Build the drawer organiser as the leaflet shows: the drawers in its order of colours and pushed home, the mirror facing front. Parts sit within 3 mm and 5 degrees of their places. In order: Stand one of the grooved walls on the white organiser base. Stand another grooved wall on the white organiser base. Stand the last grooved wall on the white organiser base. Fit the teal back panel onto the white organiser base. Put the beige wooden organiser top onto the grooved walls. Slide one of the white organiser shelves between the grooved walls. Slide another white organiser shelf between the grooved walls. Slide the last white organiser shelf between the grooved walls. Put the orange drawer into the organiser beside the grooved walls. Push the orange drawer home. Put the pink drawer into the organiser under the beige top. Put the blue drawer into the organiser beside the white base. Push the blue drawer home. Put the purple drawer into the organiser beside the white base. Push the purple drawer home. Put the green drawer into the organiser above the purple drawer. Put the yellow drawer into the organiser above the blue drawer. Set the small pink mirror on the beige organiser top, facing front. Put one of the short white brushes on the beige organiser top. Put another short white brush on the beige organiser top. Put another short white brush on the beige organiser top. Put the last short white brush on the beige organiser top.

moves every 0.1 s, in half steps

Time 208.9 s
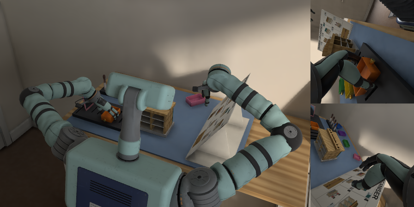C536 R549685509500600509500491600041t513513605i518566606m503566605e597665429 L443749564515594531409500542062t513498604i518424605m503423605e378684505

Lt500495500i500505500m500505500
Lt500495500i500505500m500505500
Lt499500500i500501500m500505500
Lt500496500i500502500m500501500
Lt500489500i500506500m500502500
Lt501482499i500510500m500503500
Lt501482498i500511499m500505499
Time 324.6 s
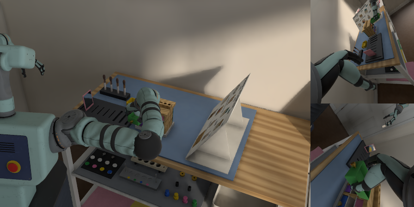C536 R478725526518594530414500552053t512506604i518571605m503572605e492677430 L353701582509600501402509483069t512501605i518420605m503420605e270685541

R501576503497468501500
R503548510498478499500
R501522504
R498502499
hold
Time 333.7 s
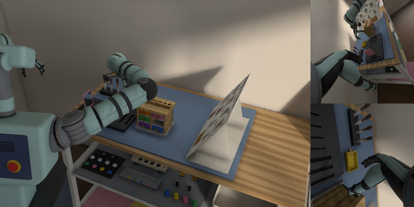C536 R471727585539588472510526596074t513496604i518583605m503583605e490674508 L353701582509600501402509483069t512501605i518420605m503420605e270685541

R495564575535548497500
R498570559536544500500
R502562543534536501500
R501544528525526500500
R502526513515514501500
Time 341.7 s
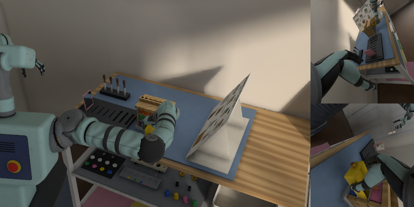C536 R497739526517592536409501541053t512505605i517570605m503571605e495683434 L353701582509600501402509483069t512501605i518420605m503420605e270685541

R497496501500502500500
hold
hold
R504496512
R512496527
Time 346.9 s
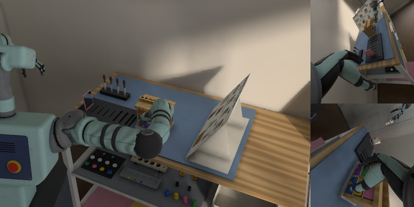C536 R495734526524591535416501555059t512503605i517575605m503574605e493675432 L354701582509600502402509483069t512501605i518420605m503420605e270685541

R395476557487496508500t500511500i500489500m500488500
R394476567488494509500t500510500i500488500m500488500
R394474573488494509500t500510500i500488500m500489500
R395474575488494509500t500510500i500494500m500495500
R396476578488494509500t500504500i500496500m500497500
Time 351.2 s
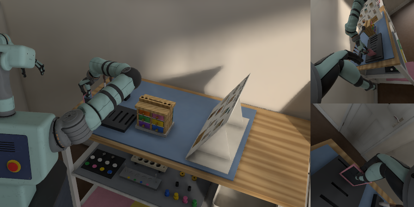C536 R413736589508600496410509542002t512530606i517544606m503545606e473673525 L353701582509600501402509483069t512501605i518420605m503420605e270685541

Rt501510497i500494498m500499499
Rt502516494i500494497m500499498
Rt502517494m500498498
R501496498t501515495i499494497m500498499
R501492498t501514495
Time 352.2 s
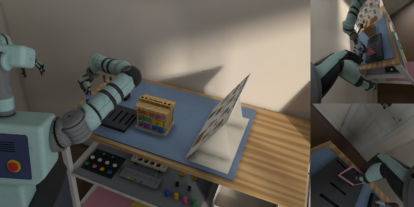C536 R413730589508600496411509544001t512531605i517543606m503546605e474670525 L353701582509600501402509483069t512501605i518420605m503420605e270685541

R518456491502518501500
R538436482503532499500
R560418474503544499500e534444440
R581418467504550499500e541448425
R594426461503552499500e546466418
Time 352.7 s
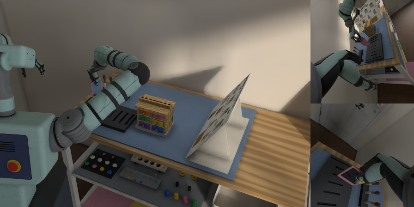C536 R429712583507600497433507574001t512531605i517543606m503546605e482658510 L353701582509600501402509483069t512501605i518420605m503420605e270685541

R601434459503552499500e542476417
R606444459503552497500
R610448458503554497500
R613452457501554496500
R613458457501552496500
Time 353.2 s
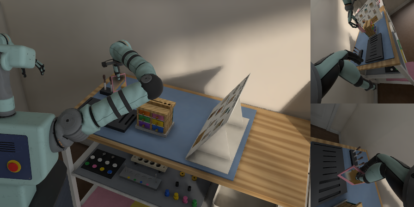C536 R459698571507600497478505597001t512531605i517543606m503546605e494657486 L353701582509600501402509483069t512501605i518420605m503420605e270685541

R613462457503552497500
R613468455503554497500t504514495i500495498m501497498
R614474453501554496500
R611486456501552496500
R603496460503548497500
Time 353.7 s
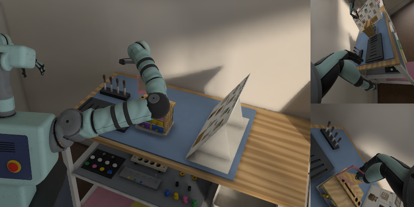C536 R490692559506600497527501596001t512531605i518543606m504546605e499666469 L353701582509600501402509483069t512501605i518420605m503420605e270685541

R579506468501538496500
R548510479499526496500
R523506489
R505500498501504498500
hold
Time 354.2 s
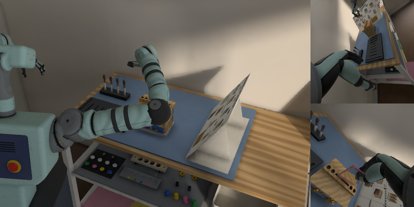C536 R500695555507600497543500590001t512531605i518543606m504546605e500669464 L354701582509600501402509483069t512501605i518420605m503420605e270685541

R497494497
hold
hold
R498498499500508500500
R496498499500516500500
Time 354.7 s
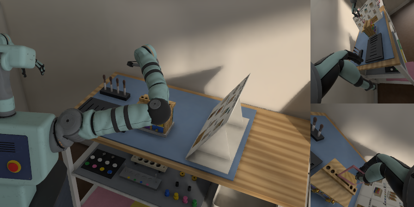C536 R500695555507600496547500588001t512531605i518543606m504546605e500669464 L354701582509600501402509483069t512501605i518420605m503420605e270685541

R496498499500518500500
R496500501500518500500
R496506499
R499510497
hold
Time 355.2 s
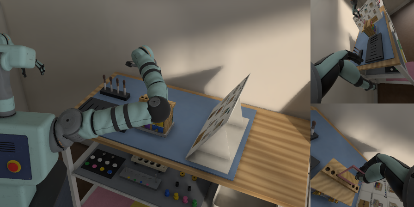C536 R499697556506600496555500583001t512531605i518543606m504546605e500668466 L353701582509600501402509483069t512501605i518420605m503420605e270685541

hold
R497496497
Rt504515495
hold
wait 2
R494494498
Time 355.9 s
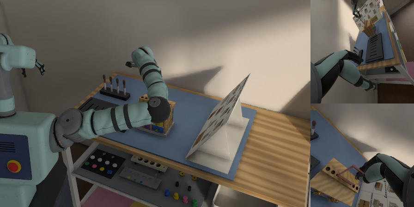C536 R499697555506600496555500584001t513531605i518543606m504546605e500668466 L354701582509600501402509483069t512501605i518420605m503420605e270685541

hold
R497496497
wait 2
R501496498
R501498498
hold
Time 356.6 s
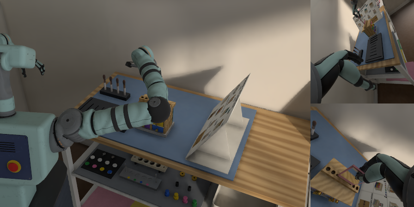C536 R499697555506600496555500584001t513531605i518543606m504546605e500668466 L353701582509600501402509483069t512501605i518420605m503420605e270685541

R499496497
hold
hold
R499496497501498498500
R498496499501496498500
hold
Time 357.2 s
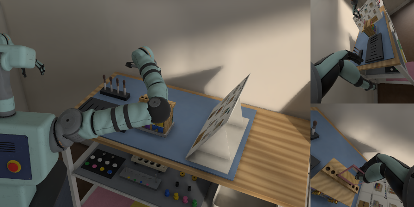C536 R499697556507600496553500585001t513532605i518544606m504546605e500668465 L353701582509600501402509483069t512501605i518420605m503420605e270685541

hold
R497496497502498501500
hold
R499500497
R498504499501500503500
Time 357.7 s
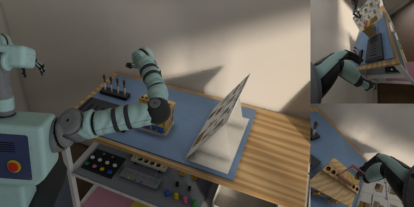C536 R499698556506600497553499585001t513532605i518544606m504546605e500668465 L353701582509600501402509483069t512501605i518420605m503420605e270685541

R498504499
R499502497502500505500
R502500494504500508500
R505500493506500508500
R504506495504500506500t505515495
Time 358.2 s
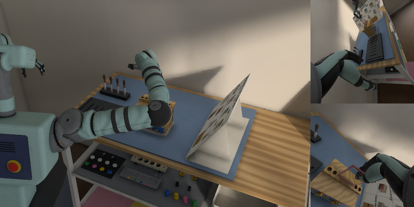C536 R500700555500600500553500585001t513532605i518544606m504546605e500670463 L354701582509600501402509483069t512501605i518420605m503420605e270685541

R501510496e502506501
R499510497e502508505
R499508497
hold
hold
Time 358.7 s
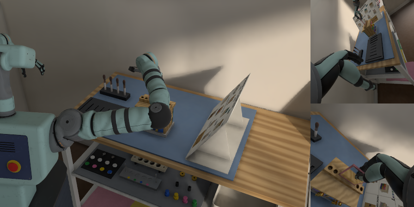C536 R500702555500600500553500585001t514532605i518544606m504546605e501671462 L353701582509600501402509483069t512501605i518420605m503420605e270685541

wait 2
Rt502507498i500497499m500498499
Rt499500500i500501500m500499500
Rt500499500m500501500
Rt500499500i500502501m500502500
Rt501499500i500503501m500503500
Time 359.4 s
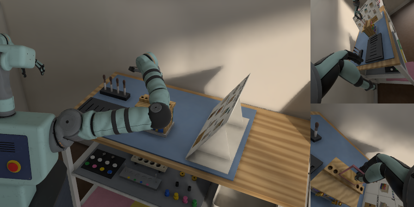C536 R500702555500600500553500585004t513529606i518545606m504547605e501671462 L353701582509600501402509483069t512501605i518420605m503420605e270685541

Rt501498499i500505501m500504500
Rt500496499i499509499m500505500
R496496499t500498499i500508500m500503500
Rt499499500m500501501
Ri500501499
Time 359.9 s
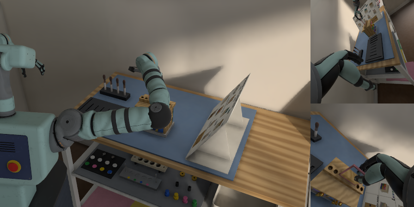C536 R500702555500600500553500585014t513527605i518554607m504552605e501671462 L353701582509600501402509483069t512501605i518420605m503420605e270685541

R499490497i500498499
R499478497t500501500
R499464497
R497450497
R496456499
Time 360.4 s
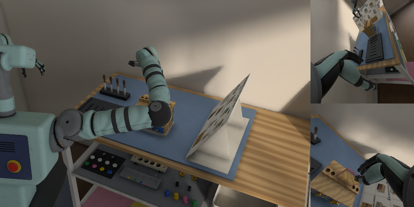C536 R500695555500600501553500585012t513527605i518552606m504551606e500670463 L354701582509600501402509483069t512501605i518420605m503420605e270685541

R496478499
hold
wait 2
R499496497t500496501i501505501m499502500
Rt499485502i501518502m500512502
Rt500472501i502527501m500525502
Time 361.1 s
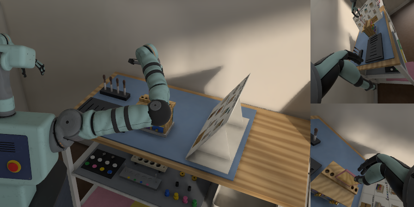C536 R500693555500600500553500585015t513526605i518554606m504552606e500669464 L354701582509600501402509483069t512501605i518420605m503420605e270685541

Rt500467498i502529499m502529501
Rt501474496i501520497m502527498
Ri501513497
Rt500494498i500506498
hold
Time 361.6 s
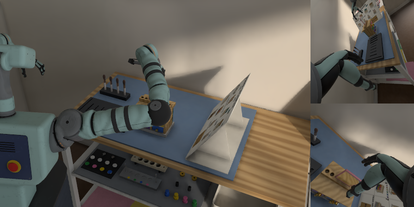C536 R500693555500600500553500585081t513490603i520589604m506588606e500669464 L353701582509600501402509483069t512501605i518420605m503420605e270685541

hold
hold
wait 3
R487490512500502500500t500509501i500492501m500497499
R474486533500506500500t500515501i500487501m500491499
R455494563500512500500t500516501i500485501m500489500
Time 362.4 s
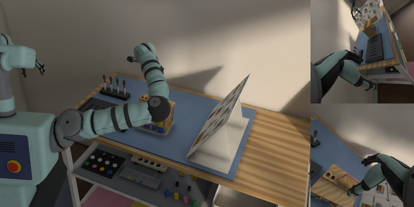C536 R498692559500600500555500584074t513497604i520582605m506586605e500666468 L354701582509600502402509483069t512501605i518420605m503420605e270685541

R435506588500516500500t500514500i500487500m500487500
R427520599500518500500t500514500i500488500m500487500
R424534603500518500500t500513500i500488500m500488500
R424544601503518499500t500506500i500489500m500488500
R427550599503518499500t500504500i500495500m500489500e426484620
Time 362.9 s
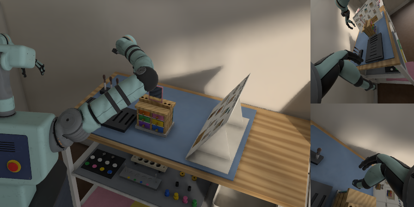C536 R479700587500600499568501573036t513516604i520563605m506567605e488654498 L353701582509600501402509483069t512501605i518420605m503420605e270685541

R429554598503518499500t500503500i500496500m500495500e416498619
R430560596503518499500m500496500e411520615
R435568588504518499500t500499500i500499500m500499500e413538603
R444570576504516499500t500503499i500497499m500497499e418552590
R461558552502512501500t500501500i500499500m500499500e430548567
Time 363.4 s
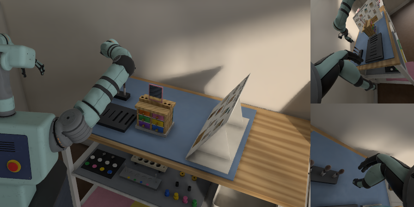C536 R462718612500600499580501561029t513518604i520559605m505560605e465660527 L353701582509600501402509483069t512501605i518420605m503420605e270685541

R475542529502508501500t500503500i500499500m500499500e455536537
R488518511t501506500i500498500m500498500
R498502499t500500501i500501500m500500501
R501498496t500499500
Rm500501500
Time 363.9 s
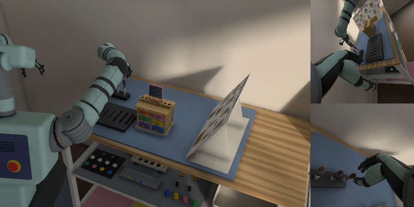C536 R459724617499600499582501558025t513521605i520558605m505559606e460664532 L353701582509600502402509483069t512501605i518420605m503420605e270685541

hold
hold
hold
R501496496
hold
hold
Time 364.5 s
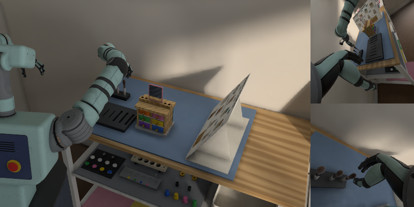C536 R459724617499600499582501558026t513520604i520559605m505559605e460664531 L353701582509600501402509483069t512501605i518420605m503420605e270685541

hold
R501516498
R501534498
R501540498503502499500
R499540496
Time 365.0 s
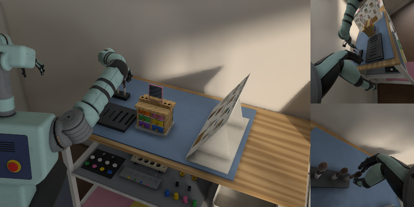C536 R459731617500600500582500557026t513520604i520559605m505559605e460667533 L353701582509600501402509483069t512501605i518420605m503420605e270685541

R499538496
R501538496
R499528497
R499518496
hold
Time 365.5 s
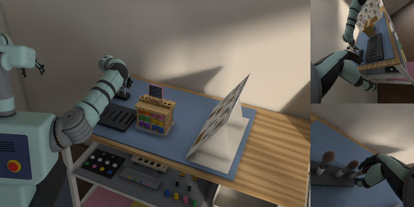C536 R459741617500600500582500557026t513520604i520559605m505559605e460672534 L353701582509600501402509483069t512501605i518420605m503420605e270685541

hold
R499496497
hold
Rt500502500i500498500m500498500
Rt500505500i500496500m500495500
Ri500496500
Rt500504500i500496500m500495500
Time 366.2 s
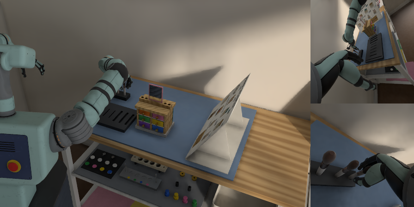C536 R459741617500600500582500557021t513523604i520556605m505556605e460672534 L353701582509600501402509483069t512501605i518420605m503420605e270685541

Rt500503500i500496500m500495500
Rt500503500i500496500m500495500
Rt500503500i500495500m500495500
Rt500504500i500495500m500495500
Rt500504500i500495500m500495500
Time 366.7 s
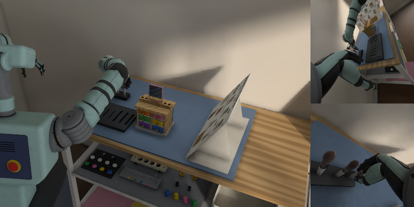C536 R459741617500600500582500557009t513528604i520550605m505548605e460672534 L353701582509600501402509483069t512501605i518420605m503420605e270685541

Rt500504500i500495500m500495500
Rt499500500i500499500
Rt500506498i499497499m500498499
Rt501513495i498494497m499496497
Rt502515495i498493497
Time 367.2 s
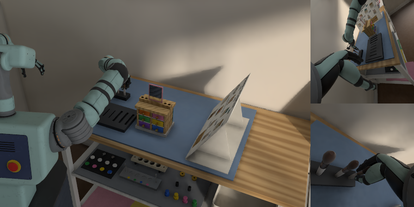C536 R459741617500600500582500557004t513529604i520548606m505545605e460672534 L353701582509600501402509483069t512501605i518420605m503420605e270685541

Rt502511497i499494498
Rt502511497i499492498
R501488496i498491497
R501478496i498490496m500497499
R499470497t501511496i497489496
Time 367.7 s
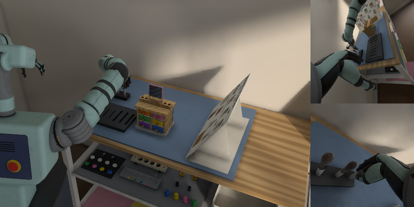C536 R459739617500600500582500557002t513531604i520549606m505543604e460671534 L353701582509600501402509483069t512501605i518420605m503420605e270685541

R499466496
R502462484
R503456467502498501500t502512496i498489496
R507436443503494503500t503513495e541446455 Le505504504
R515416422504494506500t503515494i498488495m500497499
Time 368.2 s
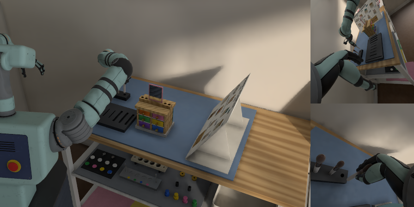C536 R459727610499600502581499559001t512532604i521548606m505542604e466661526 L353702582509600501402509483069t512501605i518420605m503420605e270685541

R522408408504494506500i497488495
R530410402504492506500t503514495i496487495
R540418399504492506500
R547424398502492505500
R555432397502494505500
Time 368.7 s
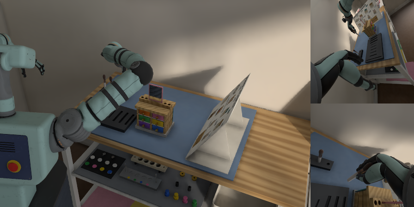C536 R468704584494599508576499565000t512533604i520549606m505540603e487652497 L353701582509600501402509483069t512501605i518420605m503420605e270685541

R562438395502494505500
R569444395502492505500
R573452396502492505500t504513495i497485494m501500500
R580462399502492505500
R588472406502492505500
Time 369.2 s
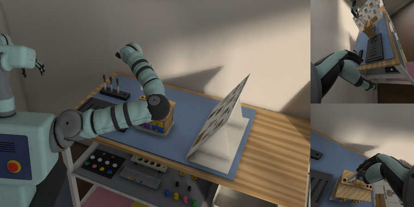C536 R487690555488598513571499570000t513533604i520550606m505540603e500669465 L353701582509600501402509483069t512501605i518420605m503420605e270685541

R597488417502494505500i497486495
R599508435505494504500
R590534472505494504500
R574552507503494503500i496484494m500501501
R547548523504494501500
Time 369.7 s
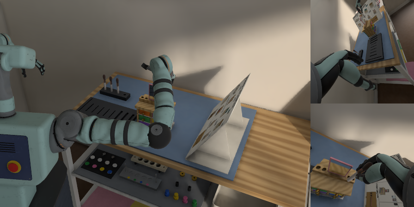C536 R512696544482597516566500575000t513533604i521550607m505540603e500683450 L354701582509600502402509483069t512501605i518420605m503420605e270685541

R523536525
R507516515i497485494
hold
R497496497
hold
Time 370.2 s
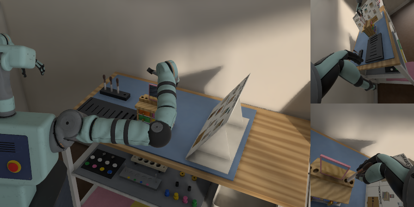C536 R515702547482597517565499576000t513533604i520550607m505540604e500682451 L353701582509600501402509483069t512501605i518420605m503420605e270685541

hold
Ri498485494m500503502
R496496499
R494496500
Ri496484493m500501501
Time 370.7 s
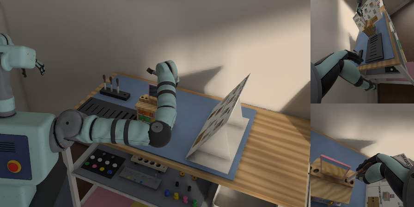C536 R515702548482597517565499576000t512533604i521549606m505541605e500682451 L354701582509600501402509483069t512501605i518420605m503420605e270685541

hold
hold
R498500495509500505500
R497506490516500510500
R499504491510500508500
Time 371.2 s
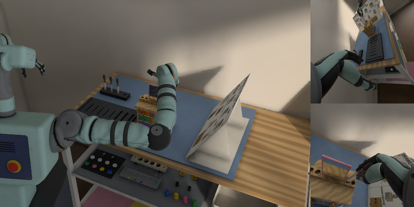C536 R515703547479595523565497576000t512533604i521549606m505541605e500685449 L354701582509600501402509483069t512501605i518420605m503420605e270685541

hold
hold
R496496499
Rt505513495i496486494m500501500
hold
